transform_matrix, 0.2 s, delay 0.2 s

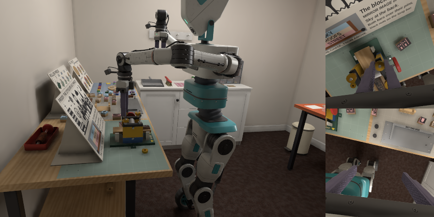R 262 -217 1196, 0 0 -100, 0 -100 0, 128. L 524 108 968, 1 0 -100, -36 -93 0, 25. Base. Camera 654 1122 1327, -29 -91 -31, -96 29 5
right matrix: 1.000 -0.002 0.000 0.262 -0.002 -1.000 0.002 -0.217 0.000 -0.002 -1.000 1.196; gripper: 0.128
left matrix: 0.932 -0.362 0.006 0.524 -0.362 -0.932 0.002 0.108 0.005 -0.004 -1.000 0.968; gripper: 0.025
base: 0.000 0.000 0.000

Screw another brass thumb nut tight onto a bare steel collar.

right matrix: 1.000 -0.002 0.001 0.262 -0.002 -1.000 0.002 -0.216 0.001 -0.002 -1.000 1.196
left matrix: 0.235 -0.972 0.000 0.522 -0.972 -0.235 0.007 0.110 -0.007 -0.001 -1.000 0.968; gripper: 0.000
base: 0.000 0.000 0.001
